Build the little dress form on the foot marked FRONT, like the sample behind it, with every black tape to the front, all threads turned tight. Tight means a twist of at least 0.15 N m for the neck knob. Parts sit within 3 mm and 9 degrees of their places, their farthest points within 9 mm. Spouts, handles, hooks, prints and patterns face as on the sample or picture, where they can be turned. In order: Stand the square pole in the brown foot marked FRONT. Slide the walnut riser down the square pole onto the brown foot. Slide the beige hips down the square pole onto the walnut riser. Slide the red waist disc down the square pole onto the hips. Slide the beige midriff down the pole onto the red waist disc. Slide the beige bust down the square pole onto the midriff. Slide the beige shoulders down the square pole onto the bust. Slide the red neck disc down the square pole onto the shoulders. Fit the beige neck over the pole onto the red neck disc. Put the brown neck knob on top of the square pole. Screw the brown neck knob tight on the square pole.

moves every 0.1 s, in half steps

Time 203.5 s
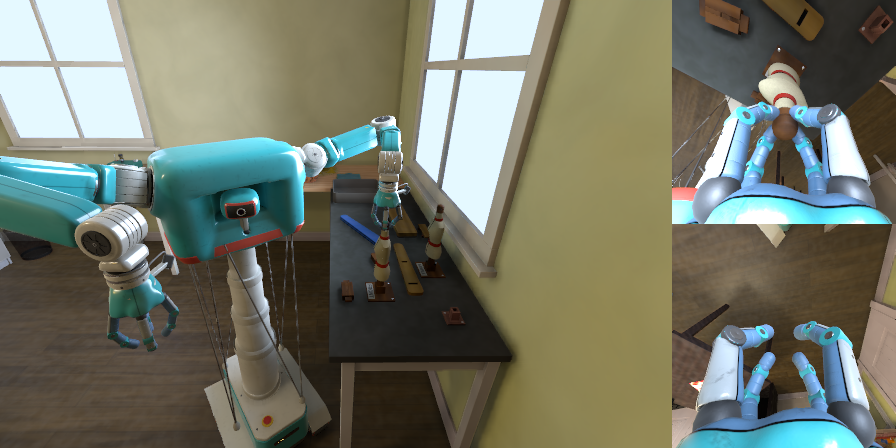C527 R419611352500600500557500418034t500476623i524500623m500523623r476500623e350539364 L545619479500600500598500481019t500517622i516500623m500485623r483500622e549554551

L499500502i475500483
L499502502500508500500t500482490i474500483m500526483
L499502504500544500500m500526482r527500483
L499502502500582500500t500481489i472500481m500528480r529500481
L499502502500600500500
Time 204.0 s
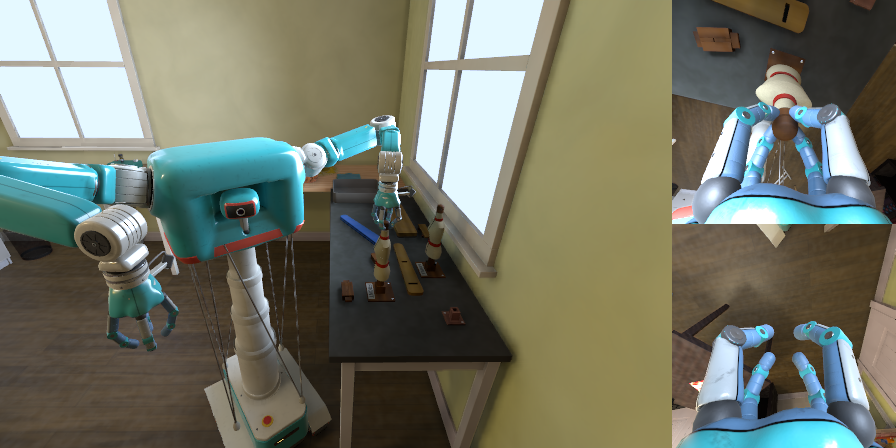C527 R419611352500600500557500418034t500476623i524500623m500523623r476500623e350538364 L545619479500600500583500445019t500517622i515500622m500485622r483500622e549554551

L499502502502604501500
L499502502502606499500e501496498
L499502502500606500500
L499500502500606500500
L499500502502606501500
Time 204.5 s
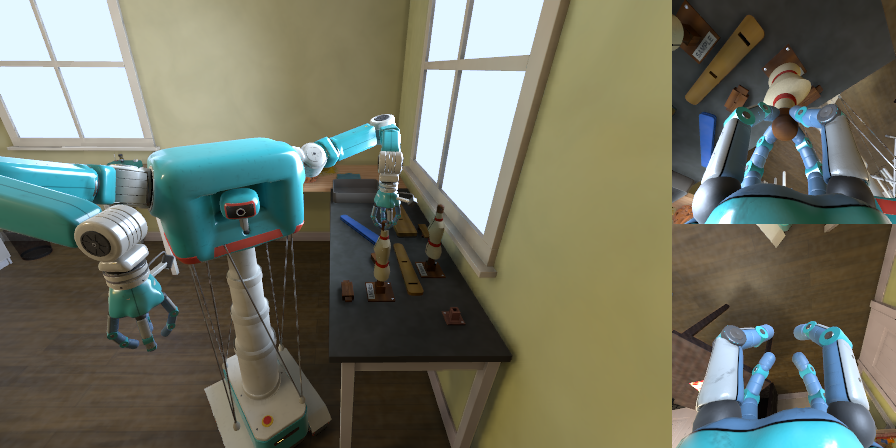C527 R419611352500600500557500418034t500476623i524500623m500523623r476500623e350539364 L545619479500600500502500400019t500517622i515500622m500485622r483500622e549553551

L498502501502606501500
L498502501500604500500
L499500502500604500500
L499500502500604500500
L499502502500604500500
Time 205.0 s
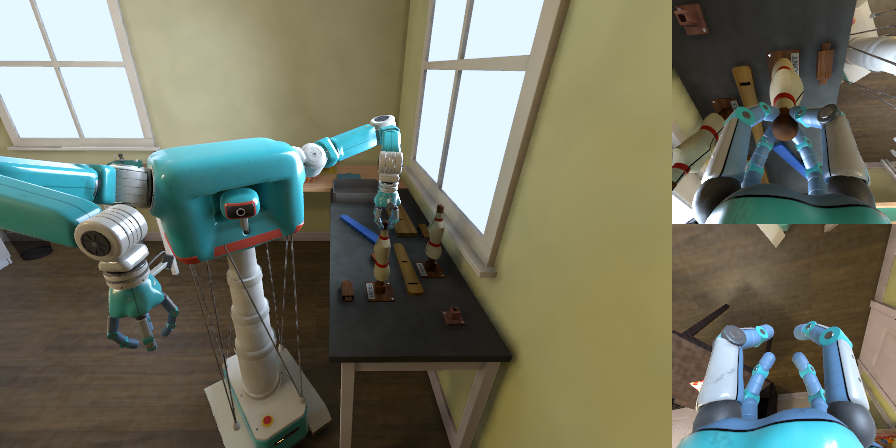C527 R419611352500600500557500418034t500476623i524500623m500523623r476500623e350539364 L545619479500600500419500441019t500517622i515500622m500485622r483500622e549553551

L498502501501606498500
L498500501502606499500
L499502502502604501500
L499502502502604501500
L499502502500598500500
